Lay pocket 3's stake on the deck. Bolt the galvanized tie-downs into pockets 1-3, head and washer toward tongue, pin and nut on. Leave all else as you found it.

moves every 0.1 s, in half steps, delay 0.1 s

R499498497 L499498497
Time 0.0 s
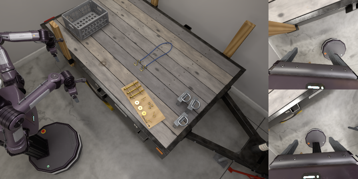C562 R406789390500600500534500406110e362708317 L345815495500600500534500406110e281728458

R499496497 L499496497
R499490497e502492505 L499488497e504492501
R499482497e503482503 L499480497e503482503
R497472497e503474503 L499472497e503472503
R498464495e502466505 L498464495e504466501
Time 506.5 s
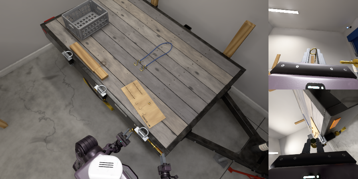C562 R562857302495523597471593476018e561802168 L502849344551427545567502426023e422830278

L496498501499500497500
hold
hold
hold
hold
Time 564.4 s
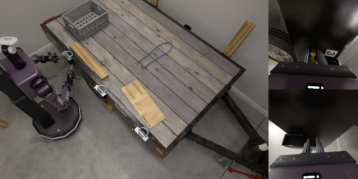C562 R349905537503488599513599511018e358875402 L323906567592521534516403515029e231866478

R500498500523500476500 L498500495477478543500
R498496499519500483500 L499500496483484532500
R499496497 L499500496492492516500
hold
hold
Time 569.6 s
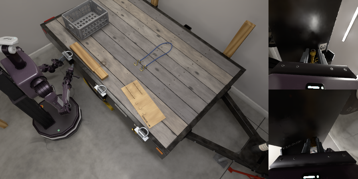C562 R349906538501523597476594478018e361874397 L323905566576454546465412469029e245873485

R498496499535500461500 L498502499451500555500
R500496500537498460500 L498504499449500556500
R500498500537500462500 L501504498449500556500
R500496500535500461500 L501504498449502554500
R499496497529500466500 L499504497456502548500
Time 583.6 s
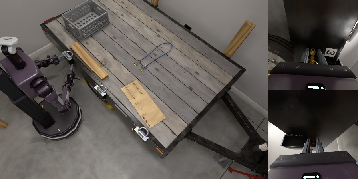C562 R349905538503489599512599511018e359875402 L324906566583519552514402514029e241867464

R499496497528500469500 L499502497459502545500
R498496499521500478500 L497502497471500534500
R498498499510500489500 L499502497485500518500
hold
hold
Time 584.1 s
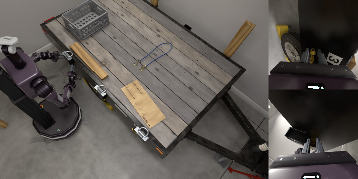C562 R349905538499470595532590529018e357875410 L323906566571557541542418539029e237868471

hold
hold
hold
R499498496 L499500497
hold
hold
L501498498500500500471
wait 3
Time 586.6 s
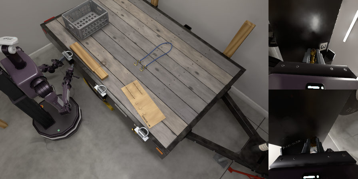C562 R349906537500528596473593474018e361874397 L324905566573448544461415464018e247873489

R501498498501500503500
L499496497
hold
L501498498501502498511
hold
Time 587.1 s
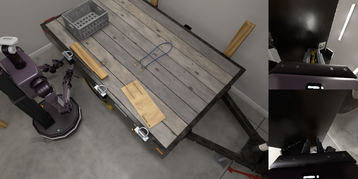C562 R349906537499530596470591472018e362873397 L323905566571444542459418461018e248873492

hold
L499498497498500499500
hold
hold
hold
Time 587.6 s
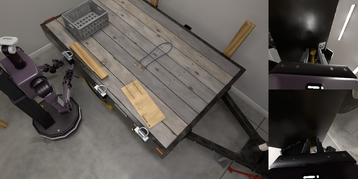C562 R349906538499529596470591472018e362874397 L323905566571444542458418462029e248873492

R501498498506500494500 L503498499490500509500
R501498498517500483500 L503500499479500524500
R499496497526500473500 L501500498468502538500
R499496497533500467500 L501502498458502547500e479480391
R501496498534500463500 L500504500452500553500
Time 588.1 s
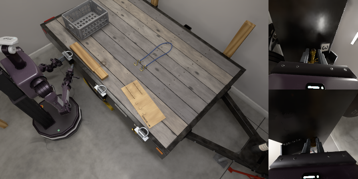C562 R349906537503515599485598486018e361874397 L324905566581469550477405479029e246872479

R500496500535500461500 L500504500449500556500
R500496500537500462500 L500504500451500557500
R500496500537500462500 L499504497451500555500
R498496499531500466500 L499502497455500550500
R499496497526500473500 L497502497464500543500
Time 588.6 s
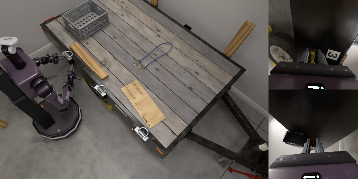C562 R349905538502480598522596520018e358875404 L324906566579538548528408526029e241867463

R499496497517500483500 L497502497478500526500
R499498497507500492500 L499500497490500511500
hold
hold
L501498498503500499471
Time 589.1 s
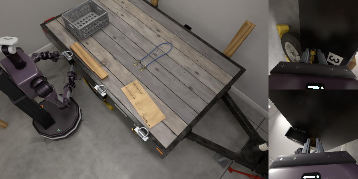C562 R349905537499470595532590529018e356875410 L323907566571557541542419540029e239868470

hold
L501500498500500500500
hold
hold
hold
hold
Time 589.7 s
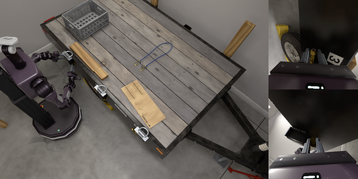C562 R349905537499470595532590529018e356875410 L324907566571557542542418539029e239868470

hold
hold
L499498497
hold
R501498498495498507500 L501498498507502492500
R501498498486498516500e515498482 L501496498521502478500
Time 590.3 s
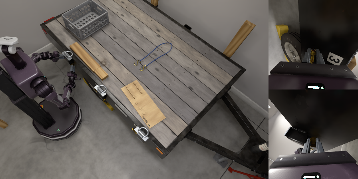C562 R349905538499470595531591529018e356875410 L324907566572556542541417538018e239868470

R501498498476500528500 L501496498534500463500
R501500498470500536500 L503494499544500452500
R501500498469500540500 L501494498549500445500
R500498500467500539500 L501494498551500446500
R501498498467500539500e512496479 L501494498549500445500
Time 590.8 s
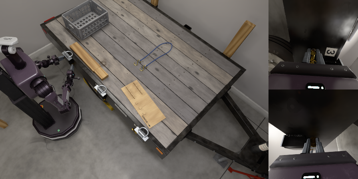C562 R349905538504498600503600502018e359875401 L324906566584503554502400502018e242868464

R499500497469500540500 L501492496548500447500
R498500499472500537500 L501492498544500454500
R498500499477500530500 L499494497535500459500
R499498497485500520500 L499496497524500472500
R501498498 L499496497
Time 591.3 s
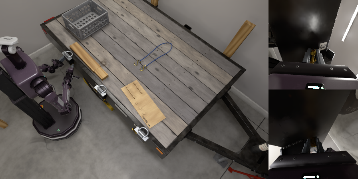C562 R349906538500528596472592473018e362874397 L324905566572446544460416463018e247873488

hold
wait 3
R501498498500502500500
R500498500
hold
hold
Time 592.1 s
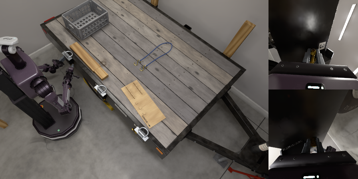C562 R349906538499529596470591472018e362874397 L324905566571444542459418462018e248874492

L501498498501502498511
hold
hold
hold
R501498498503500499500 L501498498497500501500
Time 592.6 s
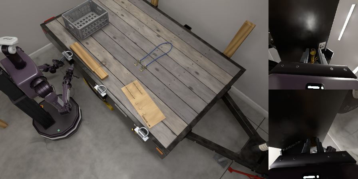C562 R349906538500529596470591472018e361874397 L324905566571444542458418462029e249873493

R501496498510500491500 L501498498487500514500
R501496498518500479500 L503498499475500529500
R501496498527500471500e500500506 L501500498465500541500e482488392
R499496497533500465500 L501504498456500548500
R501496498535500461500 L498504499452500553500
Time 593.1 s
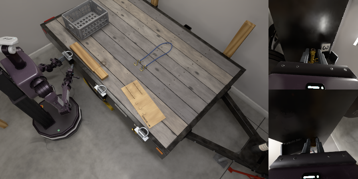C562 R349906538503513599487598488018e361874397 L324905566582473551480404482029e246872477

R500496500535500461500 L498504499451500557500
R500496500537500462500 L500504500451500557500
R498496499535500461500 L501504498451502555500
R498498499530500468500 L499502497456500546500
R500498500524500474500 L497502497466500537500
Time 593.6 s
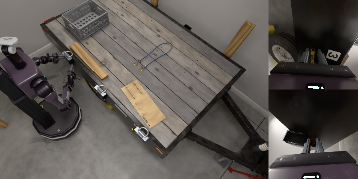C562 R349905538501478598524595521018e358875405 L324906566578541547530409528029e242867463

R501496498513500486500 L499502497481500523500
hold
hold
hold
hold
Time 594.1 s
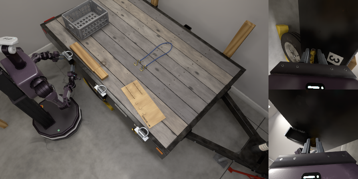C562 R349905538499470595532590529018e357875410 L324907565571557542542418539029e240869469

L499498497500500500471
hold
hold
hold
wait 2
L501498498503500499500
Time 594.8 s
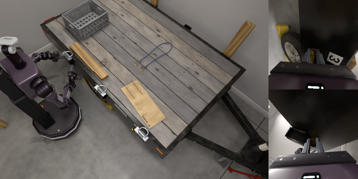C562 R349905538499470595532590529018e357875410 L324907565571557542542418539018e240868469

R501498498495500509500 L503498499511500487500
R500498500485500520500 L503498499524502472500
R499500497474500531500e516498465 L503496499537500460500
R501500498468500538500 L503494499547500449500
R501500498467500539500 L503494499551500446500
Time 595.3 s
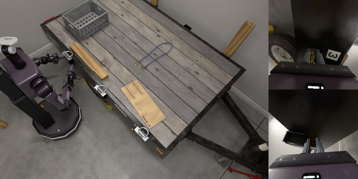C562 R349905538503486599516598513018e359875405 L324906566582527551520404519018e242867463

R498500499468500542500 L501494498551500446500
R498500499469500540500 L501492498549500445500
R500500500470500538500 L501492496546500446500
R501500498473500535500 L501492496542500453500
R499498497479500529500e511496500 L499494497534502463500
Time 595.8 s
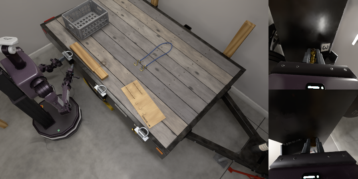C562 R349906538502521598479596480018e361874397 L324905565577459549470409472018e246873478

R498498499488500517500 L496494499521502478500
hold
hold
hold
hold
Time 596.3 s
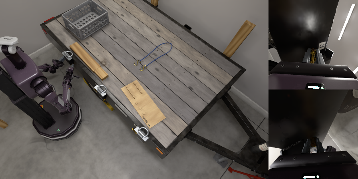C562 R349906538499529596470591472018e363873397 L324905565571444542458418461018e249874493

hold
L501496498500500500511
hold
hold
L499498497
hold
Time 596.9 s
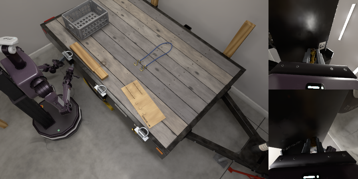C562 R349906538499529596470591473018e363873397 L324905565571444542458418461018e249874493

hold
R499496497503500497500 L501498498494500504500
R501496498513500488500 L503500499483502517500
R501496498522500478500 L503500497472502533500
R499496497530502468500 L503502499461500544500e490486384
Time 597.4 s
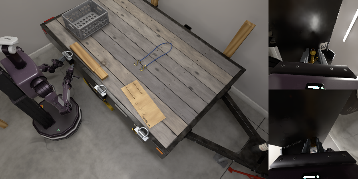C562 R349906538501523597476595478018e362873397 L324905566576455546466411469029e248873487

R498496499534500463500 L498504499454500552500
R500496500535500461500 L498504499451500555500
R500496500535500461500 L500504500449500554500
R501496498537500462500 L500504500449500556500
R501496498534500463500 L499504497452500553500
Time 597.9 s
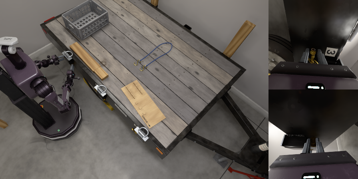C562 R349905538503489599512599510018e359875401 L324906566583520552514402514029e245868462

R498496499528500469500 L497502497461500546500
R498496499521500478500 L499500497472500533500
R499498497512500489500 L499500497486500516500
R501498498 L499500497496500505500
hold
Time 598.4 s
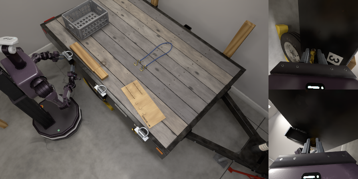C562 R349905538499469595532590529018e357875410 L324907565571556542542418539029e242869468

hold
L501498498500502500471
hold
hold
hold
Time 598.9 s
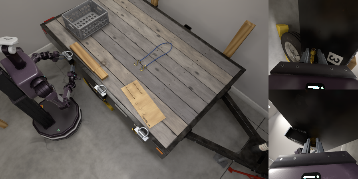C562 R349905538499470595532590529018e357875410 L324907565572557541542418539025e242869468

hold
hold
R501498498499500504500 L501500498506500496500
R501498498492500512500 L503498499517500483500
R501498498481500523500e516498474 L503498499528500469500
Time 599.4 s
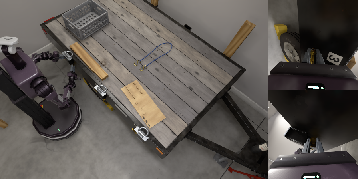C562 R349905538499472596530591527018e357875410 L324906565574553543539416536018e242869468

R501498498472500533500 L503496499540500457500
R500500500469500540500 L503496499548498447500
R498500499468500542500 L503494499551498446500
R499500497467500539500 L503494499551500446500
R499500497467500539500 L503492497549500445500
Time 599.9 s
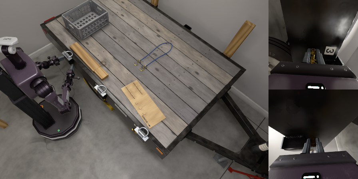C562 R349905538504503600498600497018e360874400 L324906565584495554496400497018e246869464

R498500499470500538500e512496489 L501492496546500448500
R498498499476500532500 L499492497539500456500
R498498499483500526500 L499494497531500466500
R501498498491500514500 L499494497517500483500
L499496497504500495500
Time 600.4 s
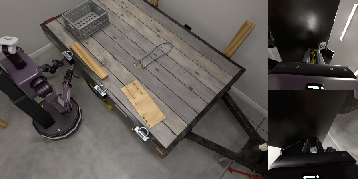C562 R349906538500529596470591472018e362874397 L324905565572444542458417462018e249874491

hold
hold
hold
L500496500501500498511
hold
hold
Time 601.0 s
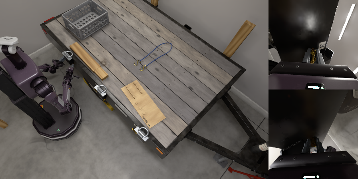C562 R349906538499529596470591472018e363874397 L324905565571444542458418461018e249874493

hold
hold
hold
hold
R498496499506500494500 L503500499490502509500
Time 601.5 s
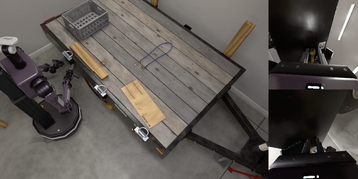C562 R349906538500529596470591472018e363874397 L324904565571443542458418461029e249874493

R498496499516500484500 L503500499478502522500
R499496497523500476500 L501500496469500536500
R501496498530500468500 L501502496461500546500e494484384
R501496498533500465500 L499504497454500552500
R501496498536500464500 L497504501451500555500
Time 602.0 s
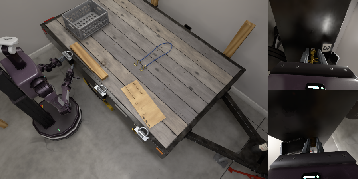C562 R349906538504509600491599491018e361874398 L325905565583480552485402487029e248872473

R500496500537498462500 L500504500449500554500
R500496500537500460500 L501504498449500554500
R499496497534500463500 L499504497454502552500
R499496497527500471500 L497504497461502544500
R498496499517500481500 L499502497474500531500
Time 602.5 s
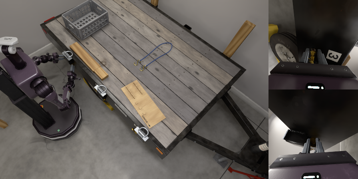C562 R349905538500475597526594524018e358875406 L324906565577545546534411532029e245868463

R498496499508500490500 L499500497488500515500
L499498497
hold
hold
L501500498500500500471
R501498498502500501500
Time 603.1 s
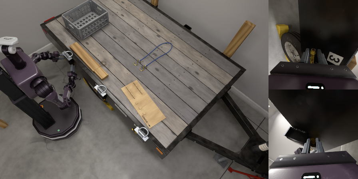C562 R349905538499470595532590529018e357875410 L324907565571557541542418539029e243869467

L501498498
hold
hold
hold
R501498498498500506500 L501498498506500494500
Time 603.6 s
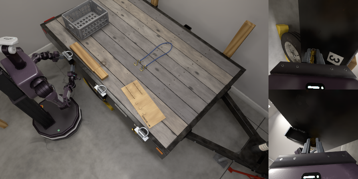C562 R349905538498470595532590529018e357875410 L324907565571557541542418539018e244870468

R501498498488500515500e510498484 L501496498520500479500
R499498497478500526500 L501496498531500464500
R501500498473500535500 L503496499542500453500
R501500498469500540500 L503494499548500447500
R499500497467500541500 L501494498551500446500
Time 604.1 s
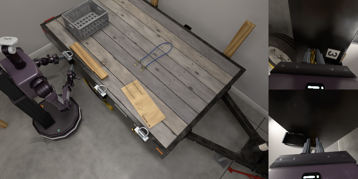C562 R349905538503489599512599510018e359875404 L324906565583520552515402514018e246868461

R499498497467500539500e513496475 L501492496549500445500
R499500497469500540500 L501492496548500447500
R500500500472500537500 L501492496545500450500
R498498499477500530500 L499492497538500458500
R498498499484500522500 L498494499525500471500
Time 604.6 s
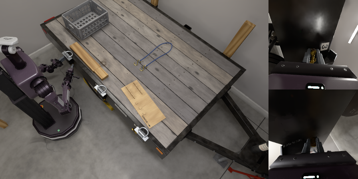C562 R349906538501523597477595478018e362874397 L324905565576455547466411469018e248873481

R501498498494500513500 L498494499513502486500
hold
hold
hold
hold
L500498500499500497511
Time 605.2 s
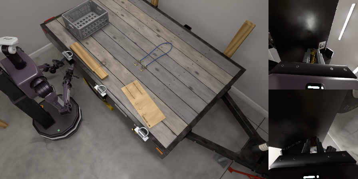C562 R349906538499529596469591473018e362874397 L324905565571444542458418461018e249874494

hold
hold
hold
R498496499503500497500 L501498496494500504500
R498496499513500488500 L503498497483502519500
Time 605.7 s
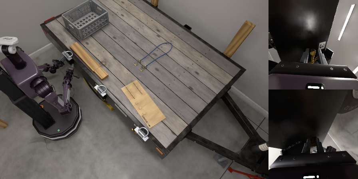C562 R349906538500529596470591473018e362874397 L324905565571443542458418461029e250874494

R499496497522500478500 L503500497472502533500
R499496497528500469500e499500508 L501502498462500542500
R500496500531500464500 L498504499455500550500
R500496500534500463500 L498506499452500553500e495476411
R500496500537500462500 L500504500451500555500
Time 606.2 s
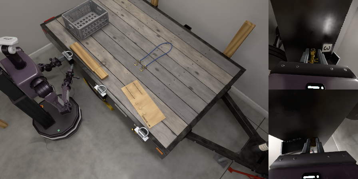C562 R349905538504508600492599492018e361874399 L325905565583483553487401489029e250872468

R501496498537500460500 L500502500451500557500
R499496497534500463500 L499502497452502553500
R498496499528500469500 L499502496459500545500
R498498499521500476500 L499502497469500536500
R499498497513500488500 L499502497485500520500
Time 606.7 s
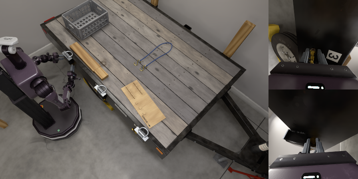C562 R349905538500475597527593524018e358875408 L324906565576547545535412533029e246869463

L499500497
hold
hold
hold
L501498498500500500471
hold
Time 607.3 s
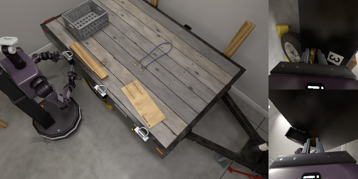C562 R349905538499470595532590529018e357875410 L324907565571557542542418539029e246870466

hold
hold
hold
R501498498495500507500 L501498498508500490500
R500498500486500516500 L500498500521500476500
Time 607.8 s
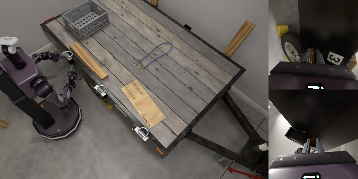C562 R349905538499470595532590529018e357875410 L324907565571557542542418539018e246870466

R501498498476500526500 L501496498534502463500
R501500498471500534500e516496465 L503496499544502452500
R501500498469500540500 L503494499548500447500
R500500500468500542500 L501494498549500445500
R501498498468500542500 L501492498548500447500
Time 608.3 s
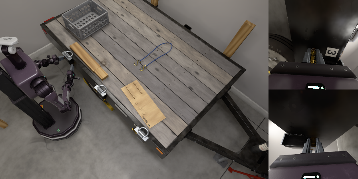C562 R349905538504495600507600505018e361874401 L325906565584510553507401507018e248869461

R501498498470500538500 L501492496547500449500
R498498499473500535500 L499492496542500451500
R498498499477500530500e511498500 L499494497535500459500
R498498499485500520500 L496494499524500472500
R500498500495500509500 L496496499513500488500
